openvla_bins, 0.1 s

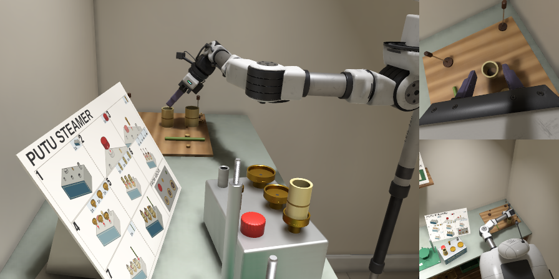R -129 -137 1324, -67 66 35, 12 -36 92, 58. Camera 473, 6 -93 -37

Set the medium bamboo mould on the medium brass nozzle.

125 134 131 128 128 128 134
